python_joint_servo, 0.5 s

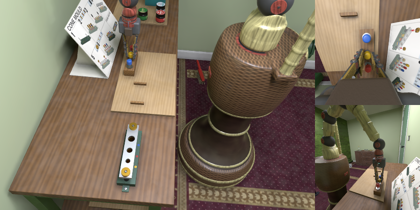R joints 6 23 38 87 0 31 -94, 592 -63 88, 1 0 -100, 100 -5 1, 23. Torso joints 267. Base. Camera 487 881 835, -3 -64 -77, -100 -1 5
arm.servo_j([0.113, 0.405, 0.658, 1.518, 0.000, 0.549, -1.632])
arm.gripper.move(0.023)
torso.move(0.267)
base.move(0.000, 0.000, 0.000)

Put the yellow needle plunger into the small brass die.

arm.servo_j([0.081, 0.309, 0.594, 1.540, 0.000, 0.687, -1.600])
arm.gripper.move(0.014)
